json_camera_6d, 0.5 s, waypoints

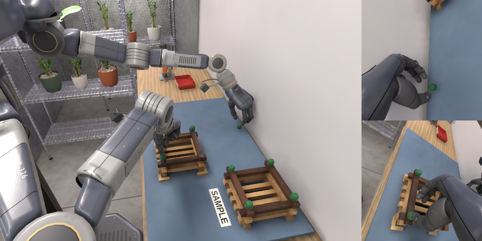R -55 81 696, 3 83 56, 8 -56 82, 28, tips 15 25 124, 24 67 125, 7 68 125, -10 40 66, -22 39 60. L 234 -6 899, 18 71 68, -64 -43 63, 27, tips 15 -26 125, 24 -68 125, 7 -67 125, -10 -40 66, -21 -39 60. Base. Camera 586, -3 -81 -58
{"right": {"position": [-0.055, 0.081, 0.696], "rotation": [-0.996, -0.022, 0.088, 0.085, -0.565, 0.821], "gripper": 0.028, "thumb": [0.015, 0.025, 0.124], "index": [0.024, 0.067, 0.125], "middle": [0.007, 0.068, 0.125], "ring": [-0.010, 0.040, 0.066], "little": [-0.022, 0.039, 0.060]}, "left": {"position": [0.234, -0.006, 0.899], "rotation": [-0.743, 0.550, -0.380, -0.643, -0.433, 0.631], "gripper": 0.027, "thumb": [0.015, -0.026, 0.125], "index": [0.024, -0.068, 0.125], "middle": [0.007, -0.067, 0.125], "ring": [-0.010, -0.040, 0.066], "little": [-0.021, -0.039, 0.060]}, "base": [0.000, 0.000, 0.000]}

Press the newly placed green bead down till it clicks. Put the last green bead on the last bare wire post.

{"right": {"position": [-0.055, 0.062, 0.677], "rotation": [-0.996, -0.025, 0.082, 0.081, -0.582, 0.809], "gripper": 0.025, "thumb": [0.015, 0.027, 0.124], "index": [0.024, 0.067, 0.125], "middle": [0.007, 0.068, 0.125], "ring": [-0.010, 0.040, 0.066], "little": [-0.021, 0.039, 0.060]}, "left": {"position": [0.236, -0.006, 0.900], "rotation": [-0.744, 0.546, -0.385, -0.643, -0.428, 0.636], "gripper": 0.027, "thumb": [0.015, -0.026, 0.125], "index": [0.024, -0.068, 0.125], "middle": [0.007, -0.068, 0.125], "ring": [-0.010, -0.040, 0.066], "little": [-0.021, -0.040, 0.059]}, "base": [-0.001, 0.000, 0.000]}
